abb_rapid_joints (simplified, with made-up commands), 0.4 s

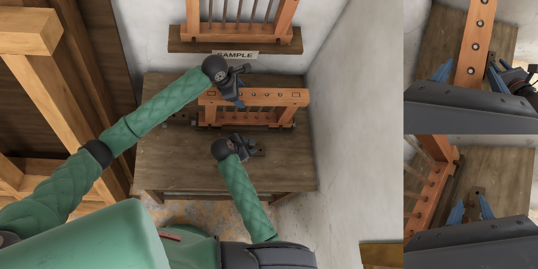R joints -11 18 -20 115 -33 -95 85, 534 -323 107, 31 -63 -71, -90 -43 -1, 36. L joints 37 4 -54 93 49 -83 -29, 679 -262 281, 0 -52 -85, -100 0 0, 78. Torso joints 945. Base. Camera 142 -118 1271, 35 0 -94, 2 -100 0
T_ROB_R: MoveAbsJ [-10.5,18.1,-20.3,115.3,-32.5,-95.5,85.0], v10, fine, tool0;
T_ROB_R: g_MoveTo 36.2;
T_ROB_L: MoveAbsJ [36.8,3.9,-53.6,93.3,48.7,-83.2,-28.6], v10, fine, tool0;
T_ROB_L: g_MoveTo 78.0;
Set_torso [945.2];
Set_base [0.0,0.0,0.0];

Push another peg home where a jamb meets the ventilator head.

T_ROB_R: MoveAbsJ [-10.4,18.3,-20.0,112.7,-32.0,-93.2,85.1], v60, fine, tool0;
T_ROB_L: MoveAbsJ [36.4,3.8,-53.9,92.5,48.2,-82.2,-29.1], v30, fine, tool0;
Set_base [0.2,0.0,0.0];
